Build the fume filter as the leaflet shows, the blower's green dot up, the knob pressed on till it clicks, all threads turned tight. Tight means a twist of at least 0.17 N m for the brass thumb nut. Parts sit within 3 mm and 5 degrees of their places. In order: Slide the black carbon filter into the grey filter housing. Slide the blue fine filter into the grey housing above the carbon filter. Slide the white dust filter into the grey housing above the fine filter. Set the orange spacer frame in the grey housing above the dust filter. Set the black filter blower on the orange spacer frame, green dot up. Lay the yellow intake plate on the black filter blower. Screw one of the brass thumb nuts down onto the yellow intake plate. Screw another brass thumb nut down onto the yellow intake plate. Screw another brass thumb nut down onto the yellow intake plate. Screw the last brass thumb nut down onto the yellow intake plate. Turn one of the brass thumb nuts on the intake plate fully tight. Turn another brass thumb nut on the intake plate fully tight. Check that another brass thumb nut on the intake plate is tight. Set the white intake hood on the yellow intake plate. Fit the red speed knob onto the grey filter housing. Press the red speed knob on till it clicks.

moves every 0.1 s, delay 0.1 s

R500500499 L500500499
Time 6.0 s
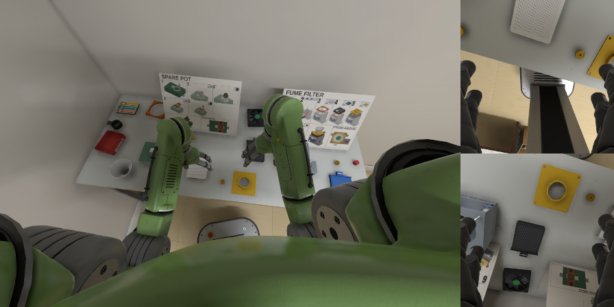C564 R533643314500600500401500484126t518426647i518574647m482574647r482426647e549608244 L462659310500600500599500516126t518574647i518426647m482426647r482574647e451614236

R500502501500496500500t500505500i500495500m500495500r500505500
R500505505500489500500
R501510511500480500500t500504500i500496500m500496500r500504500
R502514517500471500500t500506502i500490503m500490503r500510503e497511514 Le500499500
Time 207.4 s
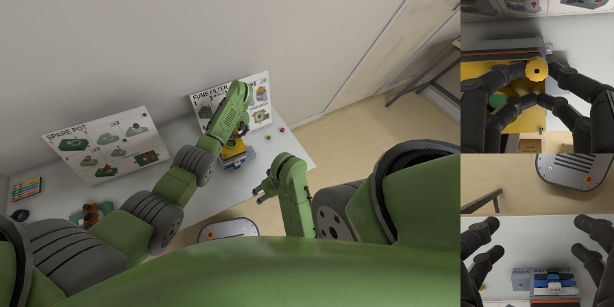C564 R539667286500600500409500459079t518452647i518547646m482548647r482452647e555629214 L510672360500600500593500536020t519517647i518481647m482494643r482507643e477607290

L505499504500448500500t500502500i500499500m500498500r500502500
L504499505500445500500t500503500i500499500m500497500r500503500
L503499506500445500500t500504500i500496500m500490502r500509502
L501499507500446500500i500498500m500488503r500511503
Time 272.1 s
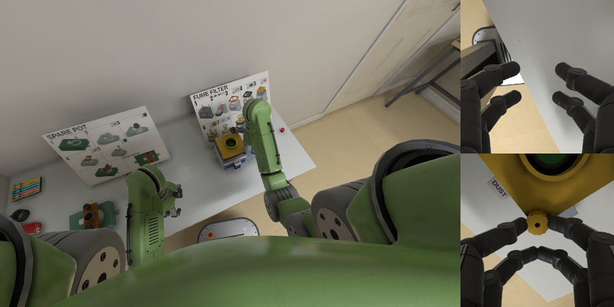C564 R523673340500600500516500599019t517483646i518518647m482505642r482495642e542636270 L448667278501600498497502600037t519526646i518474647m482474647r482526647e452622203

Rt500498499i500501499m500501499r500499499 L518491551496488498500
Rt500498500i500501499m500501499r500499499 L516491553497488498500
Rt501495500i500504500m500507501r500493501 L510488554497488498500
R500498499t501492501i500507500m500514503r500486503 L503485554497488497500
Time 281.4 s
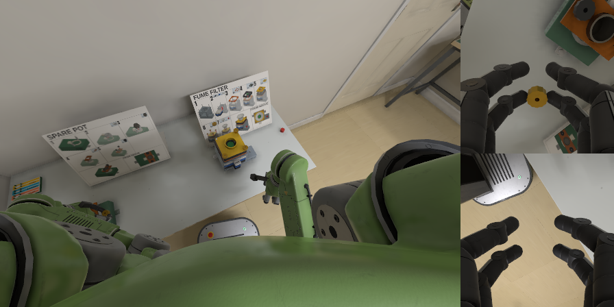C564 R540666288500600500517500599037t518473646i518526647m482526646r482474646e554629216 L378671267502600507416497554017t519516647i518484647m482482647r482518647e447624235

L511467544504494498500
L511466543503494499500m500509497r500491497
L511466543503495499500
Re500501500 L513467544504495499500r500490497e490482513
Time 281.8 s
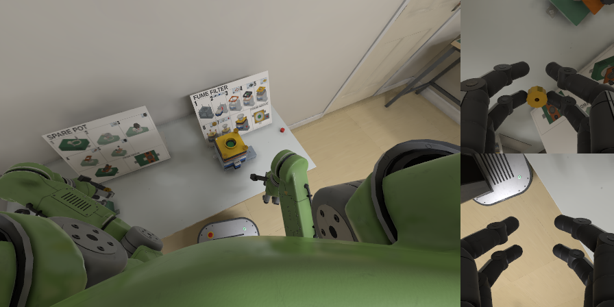C564 R540666288500600500517500599037t518473646i518526647m482526646r482474646e554629216 L382657285502599512412497547017t519516647i518484647m482482647r482518647e443620238

Re500502500 L514469544504494499500e492479513
L517472543503494499500m500510497e492483515
L519474544503493498500r500490496
L523479545502493498500
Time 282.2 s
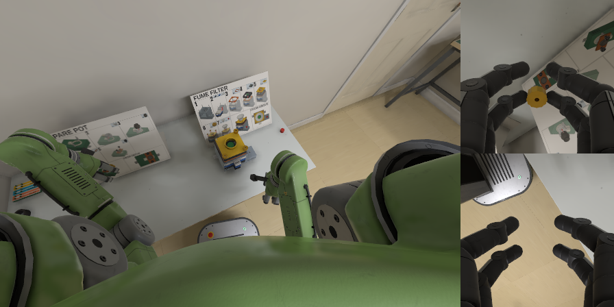C564 R540667288500600500517500599037t518473646i518526647m482526646r482474646e554630216 L389646304502599516408496539017t519516647i518484647m482482647r482518647e439614244

L528486545501492498500r500489496
Re500501500 L533497540500492498500m500511497e502498516
L538510532499492497500e507501510
L540523522498493496500m500512497e510510504
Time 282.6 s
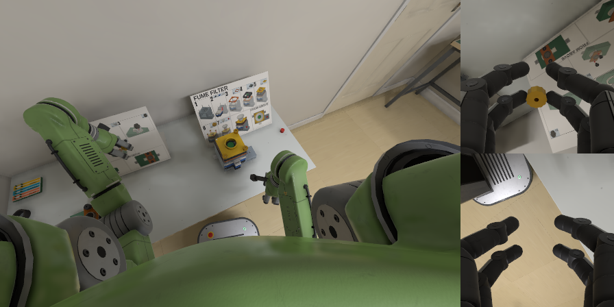C564 R540667288500600500517500599037t518473646i518526647m482526646r482474646e554630216 L401642321503599516404499528017t519516647i518484647m482482647r482517647e437612252

L539533512498494496500m500512496e511518499
Re500498499 L539537506497495496500r500489496
L541537504496494497500m500512496
L543532506497494497500r500488496
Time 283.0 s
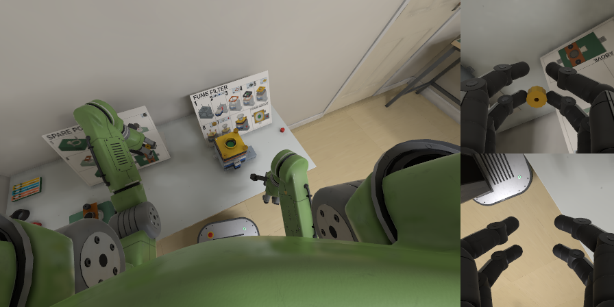C564 R540667288500600500517500599037t518473646i518526647m482526646r482474646e554630216 L418655327507599511402505519017t519516647i518484647m482482647r482518647e441617253

L547528509497493498500m500513495
L549520512497493499500
L551513514497493500500
L552507516498492500500m500513495
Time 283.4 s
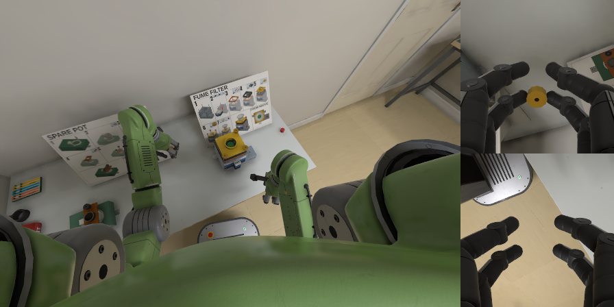C564 R540667288500600500517500599037t518473646i518526647m482526646r482474646e554629216 L437666331508599507401507509017t519516647i518484647m482482647r482518647e446623253

L553501518498492501500r500487496
L552496519498492501500
L551492520498493502500m500513495
L550490521498493502500r500486495
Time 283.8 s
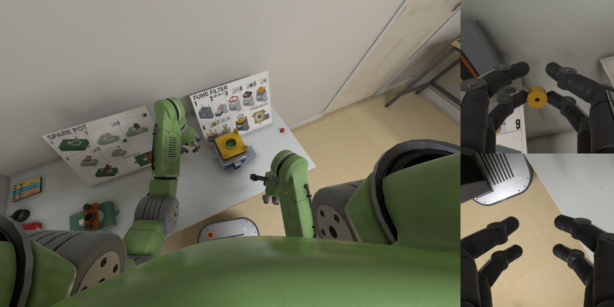C564 R540667288500600500517500599037t518473646i518526647m482526646r482474646e554629216 L457666338505600504400505498017t519516647i518484647m482483647r482518647e451623260

L551490522498493502500m500513495
L546494520498493502500
L539500516499494502500m500514495
L527506510499496501500r500485495
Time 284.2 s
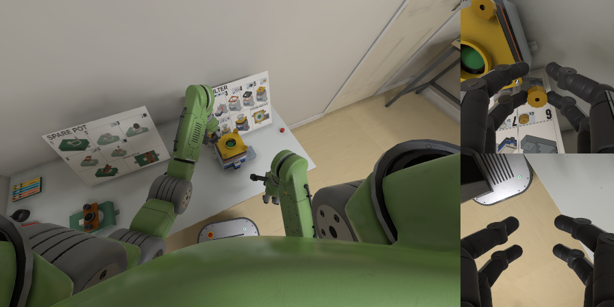C564 R540667288500600500517500599037t518473646i518526647m482526646r482474646e554629216 L479664347500600500401500487017t519516647i518484647m482483647r482518647e459619273

L513511504
L503511501
L499506499501500499500r500485494
Lr500484494
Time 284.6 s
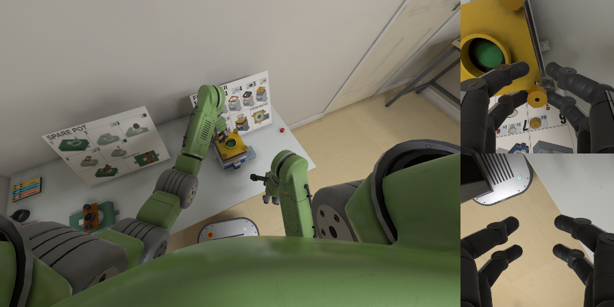C564 R540667288500600500517500599037t518473646i518526647m482526646r482474646e554629216 L485668350499600499401499484017t519516647i518484647m482483647r482518647e463619277

hold
hold
Lm500515494
Lr500484494
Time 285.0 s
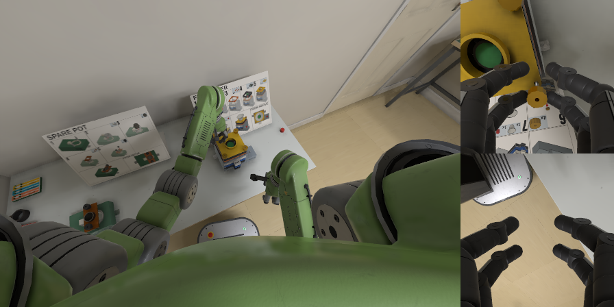C564 R540667288500600500517500599037t518473646i518526647m482526646r482474646e554629216 L485668350500600500401500484017t519516647i518484647m482483647r482518647e463619277

hold
L499498498r500483493
hold
L499499499
hold
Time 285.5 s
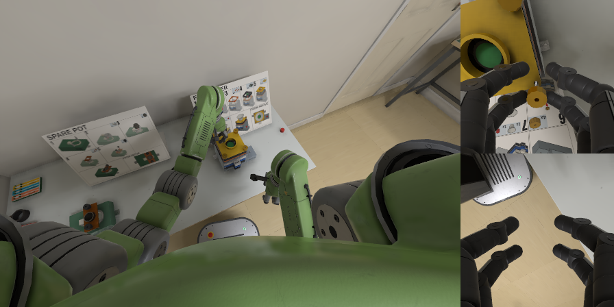C564 R540667288500600500517500599037t518473646i518526647m482526646r482474646e554629216 L485668349500600500401500484017t519516647i518484647m482482647r482517647e463619277

L499500499m500516494e500505501
L500503499e500506500
L500506499
L500506499r500483494
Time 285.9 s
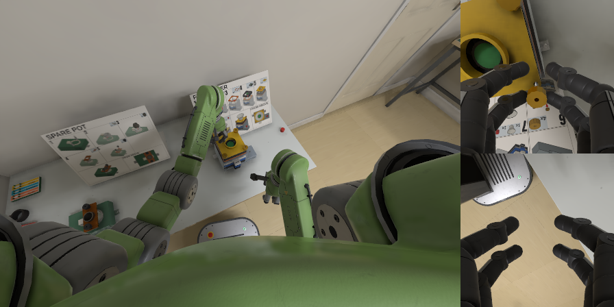C564 R540666288500600500517500599037t518473646i518526647m482526646r482474646e554629216 L485668349500600500401500484017t519516647i518484647m482482647r482517647e463620277

L499506499
L499506499m500517493r500482493
L499506499
L499505499
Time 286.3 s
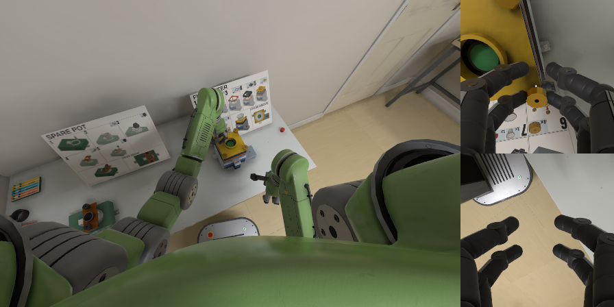C564 R540666288500600500517500599037t518473646i518526647m482526646r482474646e554629216 L485670350500600500401500484017t519516647i518484647m482483646r482517647e463621277

hold
hold
hold
L499499498500508500500t500499499i500502499m500507498r500493498
L497499496500517500500t500495498i500508497m500509497r500491497
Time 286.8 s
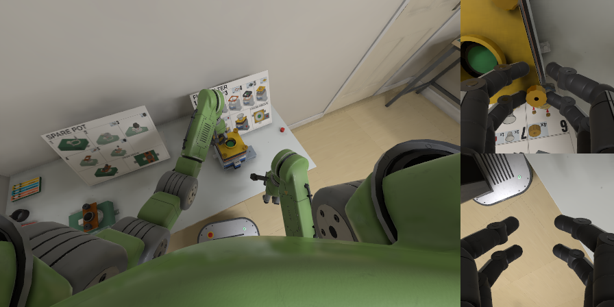C564 R540666288500600500517500599037t518473646i518526647m482526646r482474646e554629216 L485671350500600500401500484017t519516647i518484647m482482647r482517647e463621277

L496499497500526500500t500490497i500514495m500515495r500485495
L494499498500535500500t500487495i500518492m500522491r500479491
L493499499500545500500t500491496i500513494r500479491
L492499501500552500500t500497498i500505498m500517493r500483493
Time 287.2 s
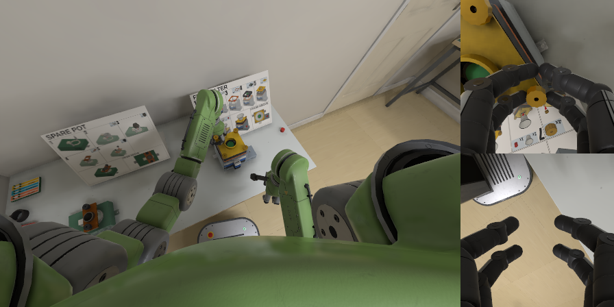C564 R540666287500600500517500599037t518473646i518526647m482526646r482474646e554629216 L483671349500600500402500520000t519508644i518495642m482482647r482517647e462620275

L492499503500556500500t500505502i500495503m500507498r500493498
L493499504500557500500t500506502i500493503m500506498r500494498
L494499506500557500500t500504501i500494502m500506498r500494498
L496499507500557500500t500497499i500504498m500513495r500486495
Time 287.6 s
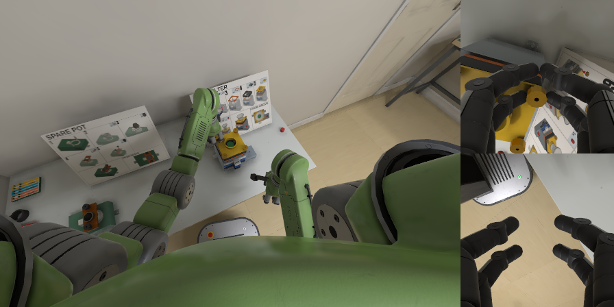C564 R540666287500600500517500599037t518473646i518526647m482526646r482474646e554629216 L480671351500600500444500583003t519511645i518492644m482482647r482518647e461618276

L498499508500557500500t500490496i500513494m500520492r500479491
L499500508500557500500t500490496i500513494m500521491r500478491
L501499507501557499500t500494497
L503499507501557499500t500501500i500499500m500511496r500487496
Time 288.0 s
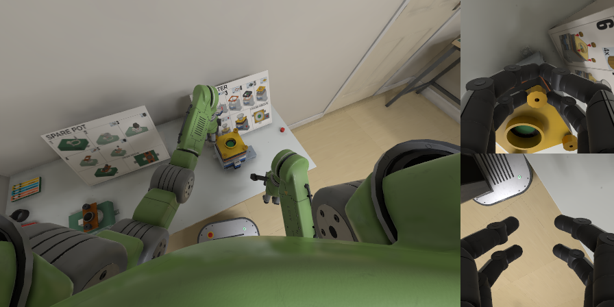C564 R540666288500600500517500599037t518473646i518526647m482526646r482474646e554629216 L480671354500600499523501597000t519508643i518496642m482483646r482518647e461614280

L505499506500557500500t500506502i500493503m500505499r500494499
L506499505500556500500r500493498
L507499503501556500500t500501501i500498501m500509497r500490497
L508499502501557500500t500493497i500509496m500516493r500482493
